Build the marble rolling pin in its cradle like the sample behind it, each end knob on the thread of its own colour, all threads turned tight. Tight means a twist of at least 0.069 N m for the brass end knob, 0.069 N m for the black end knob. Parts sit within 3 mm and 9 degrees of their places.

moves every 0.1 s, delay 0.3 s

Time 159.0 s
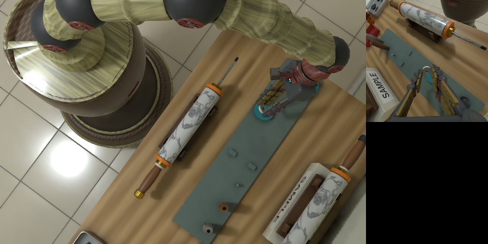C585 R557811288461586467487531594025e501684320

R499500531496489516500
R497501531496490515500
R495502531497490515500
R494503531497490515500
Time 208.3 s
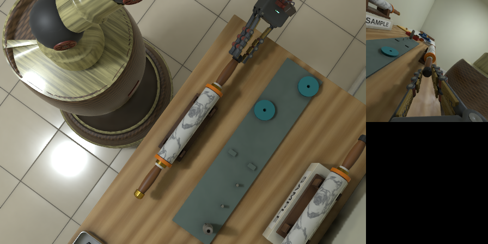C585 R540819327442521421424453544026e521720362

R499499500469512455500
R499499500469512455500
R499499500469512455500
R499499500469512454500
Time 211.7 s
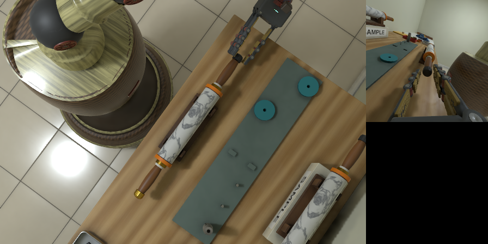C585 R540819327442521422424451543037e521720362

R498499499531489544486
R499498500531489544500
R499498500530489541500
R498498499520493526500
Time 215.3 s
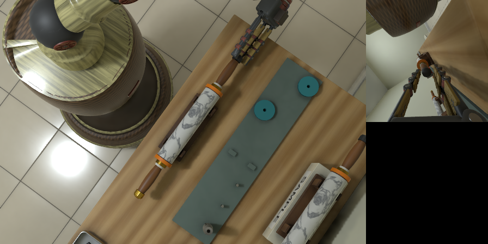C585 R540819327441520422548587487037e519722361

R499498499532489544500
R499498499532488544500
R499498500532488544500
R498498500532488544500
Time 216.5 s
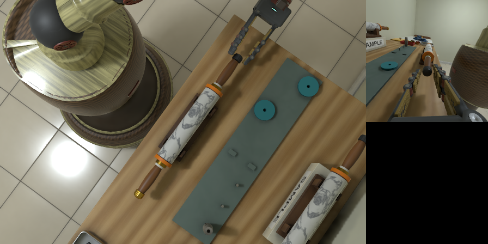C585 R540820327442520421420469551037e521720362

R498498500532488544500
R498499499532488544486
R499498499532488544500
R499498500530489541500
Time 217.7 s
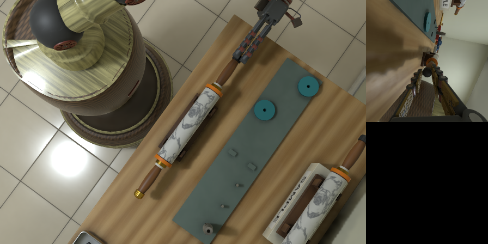C585 R540819327442520421501403474027e522719362

R498499500468512455500
R498499500469512455500
R498499500469512456500
R498499500468512456500
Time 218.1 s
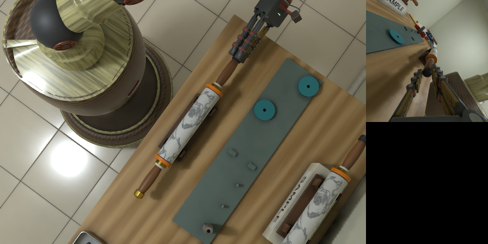C585 R540819327442520421441423524026e521720362

R499499500468512455500
R499499500468512455500
R499499500469512455500
R498499500469512455500
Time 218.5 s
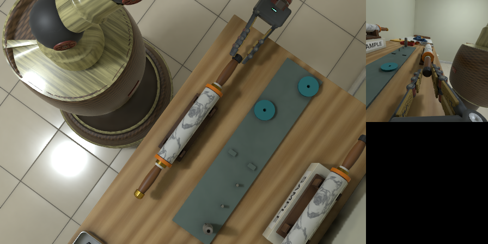C585 R540819326442520421419491558026e521720362

R498499500469512455500
R498499500469512455500
R498499500469512455500
R498500499469512455510
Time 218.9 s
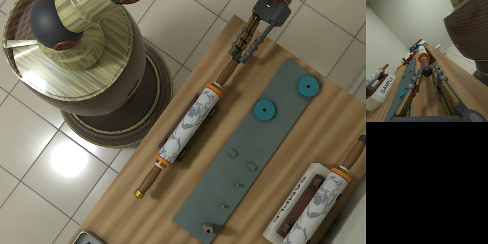C585 R540819327442520421448565555027e520721362

R498500499469512455500
R498500499471511458500
R498500499482507473500
R499500499494503489500
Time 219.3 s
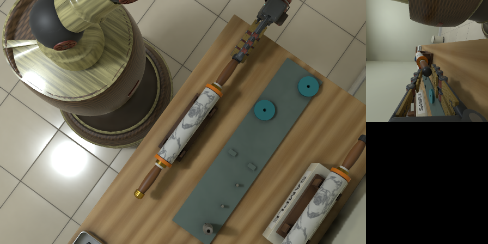C585 R540819327442520421510598517027e519722362

hold
hold
hold
hold
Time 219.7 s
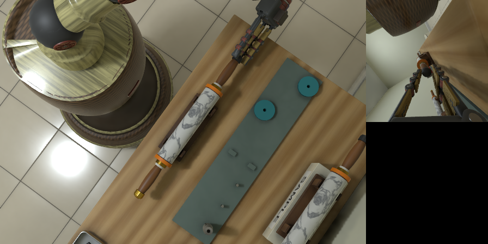C585 R540820326442520421548587487035e519722361

hold
R498498500513495518500
R498498500526491536500
R498498500531489544500
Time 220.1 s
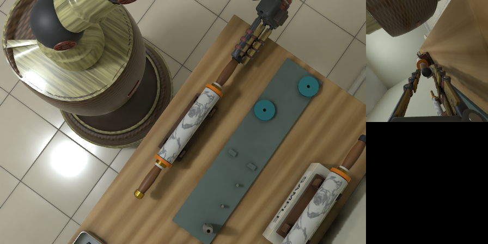C585 R540820326442521422548587487037e519722361

R499499499532488544500
R499499500532488544500
R498498500532488544500
R498498500532488544500
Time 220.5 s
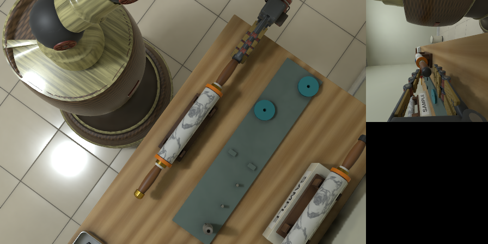C585 R540819327441520422500597525037e519721361

R499498499532489544500
R499499499532489545500
R499498499532488544500
R498498500532488544500
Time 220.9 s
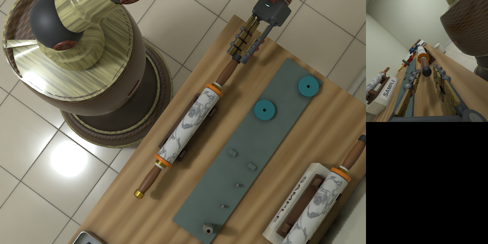C585 R540819327442521421441556559037e520720362

R498498500532488544500
R499499500532488544500
R499499500531488544500
R499498500531488544500
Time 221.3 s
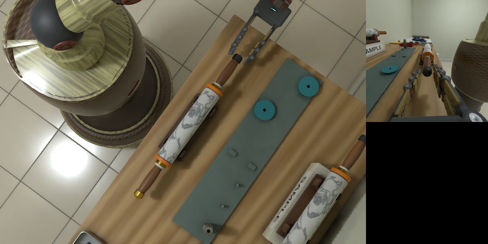C585 R540819327441521422419479555037e520720362

R499498500532488544500
R498498499532489544500
R498498499532489544500
R498498499532488544500
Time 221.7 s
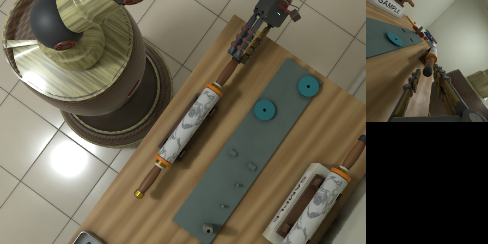C585 R540819327442520421448416516037e521720362

R499498500530489541500
R499498500519493526500
R499499500507497510500
hold
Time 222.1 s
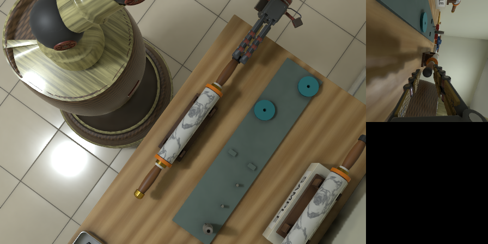C585 R540819326442521422510406468037e521719362

R498498500500500500482
hold
R498498499
hold
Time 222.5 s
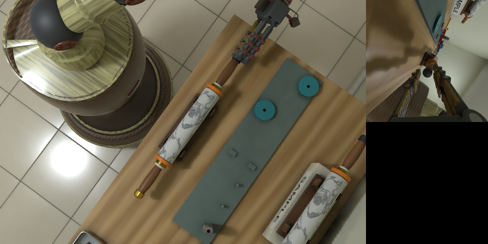C585 R540820327442520421526413458037e522720362

hold
hold
hold
hold
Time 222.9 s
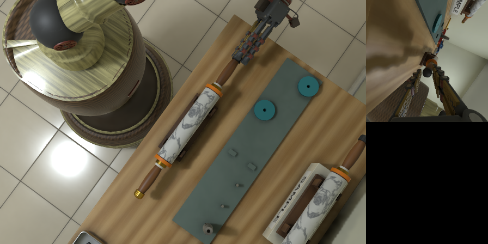C585 R540819326442520421526413458029e522719362

hold
hold
R499499499499501496500
R499499499489504483500
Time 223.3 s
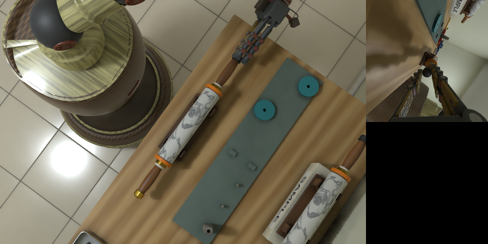C585 R540819326442520421527413458027e522720362

R499499500478508468500
R499499500473510460500
R499499500472511458500
R499499499471511458500
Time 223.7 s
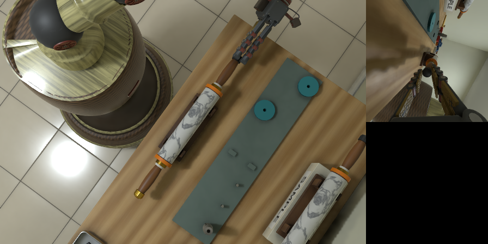C585 R540819326442520421511406468026e522720362

R499499499471511459500
R499499499471510459500
R499499499471510459500
R498499499471511458500
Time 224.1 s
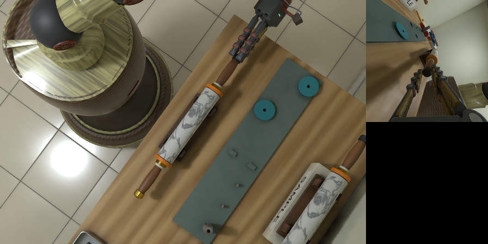C585 R540819326441520422454412512026e521720362

R498499499471511458500
R499499500471511459500
R499499500471511459500
R499499500471511459500
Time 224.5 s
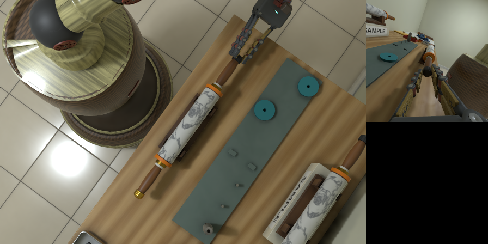C585 R540819326442521421420466550026e520720362

R499499500471512459500
R499498501472512459500
R499498500472511459500
R498499500472511458500
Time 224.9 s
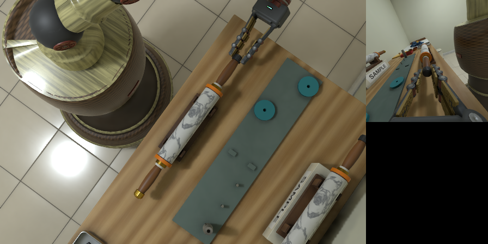C585 R540819326442520421430537560026e520721362

R498499500473511461500
R498499500483508475500
R499500500494503490500
hold
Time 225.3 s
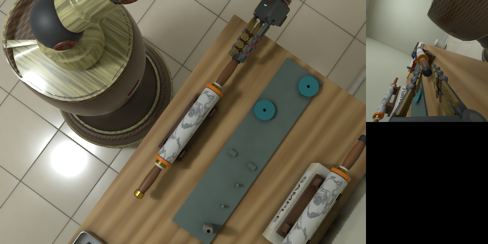C585 R540819326442520421476589540027e519721362

hold
hold
hold
hold
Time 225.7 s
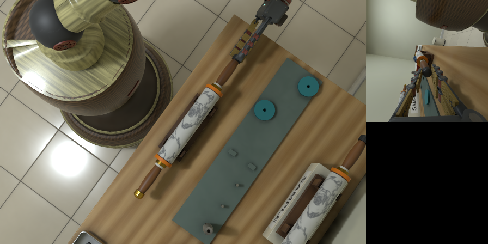C585 R540819326442520421491595530026e519722361

R499500499488505481500
R499500499477509466500
R499500499482507473500
hold
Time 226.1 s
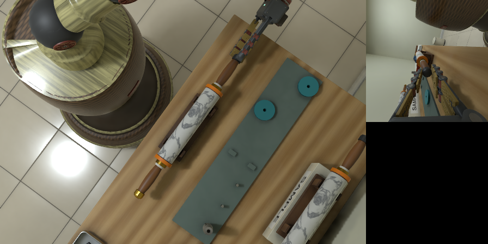C585 R539819327442520421493596529026e519722361

R498499499499500497500
hold
hold
R498500499501500499513
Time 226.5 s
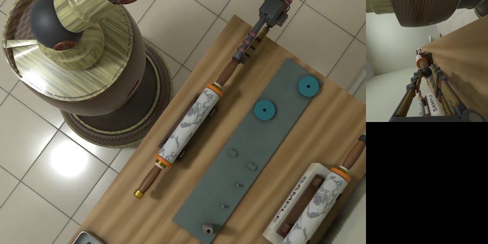C585 R540819326441520422524597507026e519722361

hold
hold
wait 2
R499497500
R500497502
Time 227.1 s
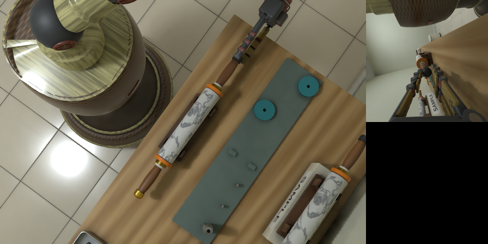C585 R540819326441520421525597506029e519722361

R504494507
R508489513501500501500
R510481517503498503500
R510474517506496506500
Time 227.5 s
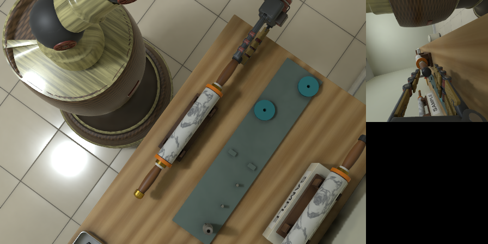C585 R540819326442521422525597507039e519722361

R507467513509494508500
R505465509511494510500
R504464508512493511500
R504464508512493512500
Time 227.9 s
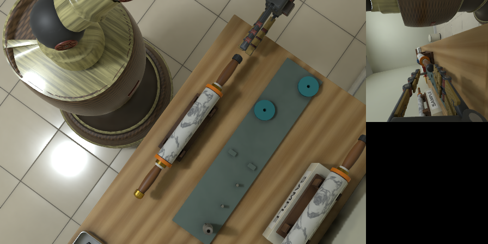C585 R544813333443522421520597512039e517719364

R504464509511493512500
R504465508511493511500
R504468507510494510500
R503473505508495508500
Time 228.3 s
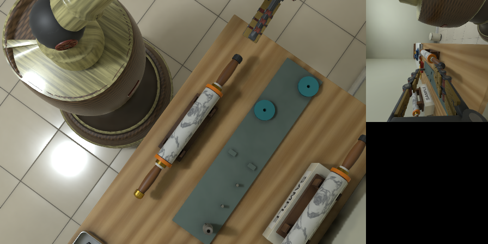C585 R547798337447527420503595531039e512706365

R501482503505497506500
R500488502503498503500
R499494501
hold
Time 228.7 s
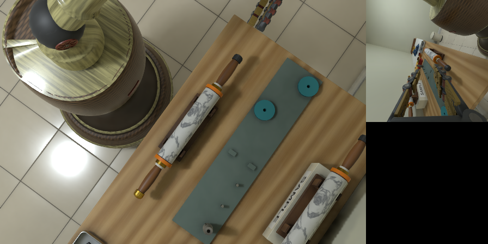C585 R549786340450532419486589544039e507697365

Re508503504
R498498500500500500500
hold
hold
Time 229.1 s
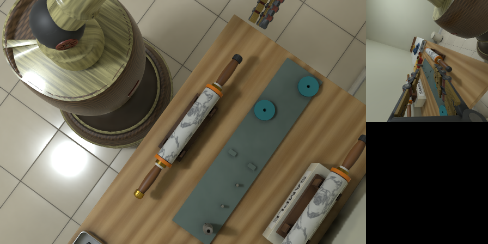C585 R549783340451533419483587546039e506695365

hold
hold
hold
hold
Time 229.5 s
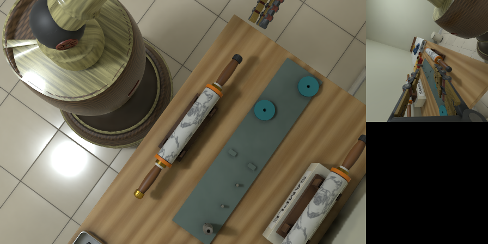C585 R549783341451533419482587546039e507694365

hold
hold
hold
hold
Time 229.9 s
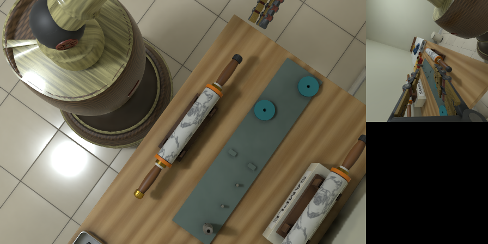C585 R549783341451533419482587546039e507694365

hold
hold
hold
hold
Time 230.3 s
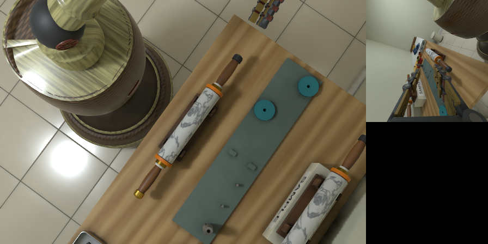C585 R549783341451533419482587546039e507694365

done
